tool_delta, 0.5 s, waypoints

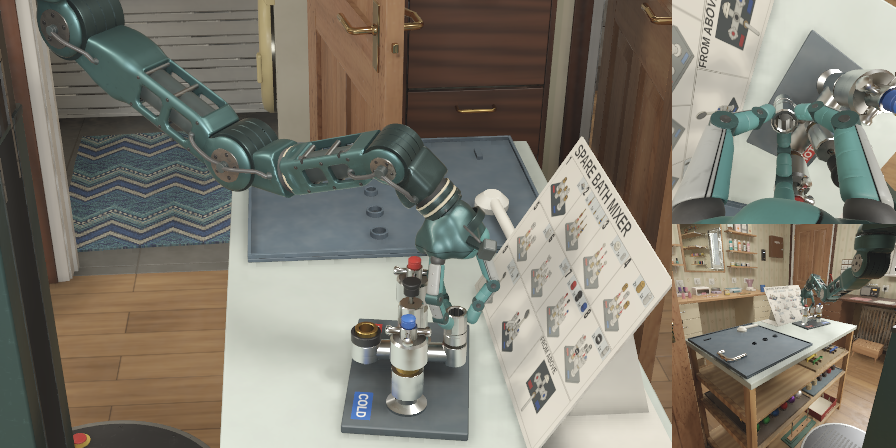R 158 842 1266, 7 98 -19, -99 9 7, 26, tips 0 -21 153, 19 11 151, -18 10 152. Base. Camera 956, 0 48 88, 100 1 0

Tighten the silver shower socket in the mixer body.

R501500499500500540485t500510495i492495496m511493494 B500500500
